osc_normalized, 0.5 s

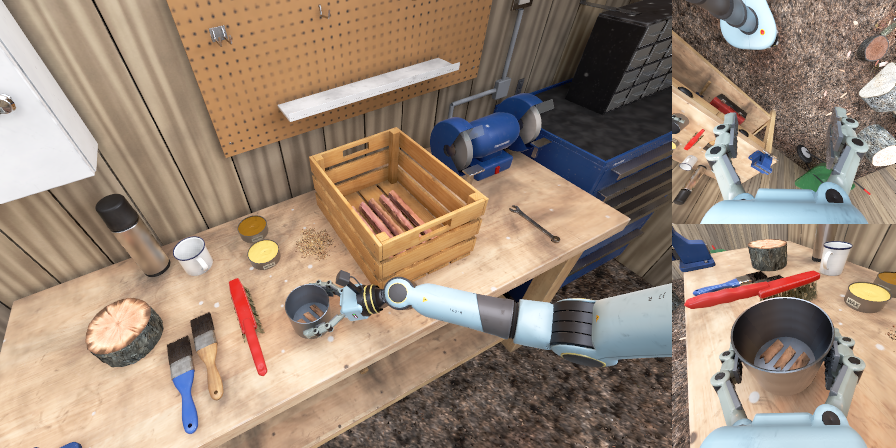R 622 -327 54, 91 24 -35, 26 -97 2, 96. L 268 331 498, 0 0 -100, 0 100 0, 104. Camera 360 35 771, 29 -64 -71, -94 -33 -9

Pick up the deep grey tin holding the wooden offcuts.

[-0.029, -0.007, 0.626, -0.344, 0.125, 0.184, -0.53, 0.000, 0.000, 0.000, 0.000, 0.000, 0.000, -1.00]
